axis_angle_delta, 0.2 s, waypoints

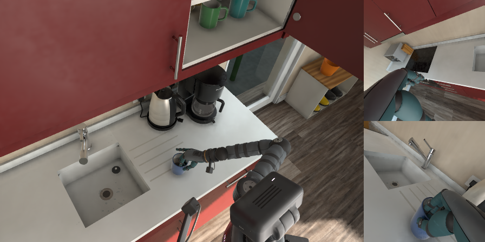R 293 -420 234, 27 14 -95, 94 -26 22, 1, tips 19 42 123, 20 65 129, 5 51 119, -12 47 115, -36 121 88. L 370 184 827, 0 0 -100, -100 0 0, 96, tips 15 12 123, 21 -106 124, 4 -106 125, -13 -107 122, -28 -104 102. Camera 319 309 1484, 2 -63 -78, -98 -16 10

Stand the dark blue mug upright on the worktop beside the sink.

right position: -0.1 0.0 -0.1; rotation: 0.28 0.83 -0.49 0.2; gripper: 1.9; thumb: -0.3 -1.1 -0.1; index: 0.0 0.6 0.0; middle: 0.0 1.0 0.4; ring: 0.0 1.2 0.5; little: 0.0 0.0 0.0
left rotation: -0.65 -0.75 0.11 0.1
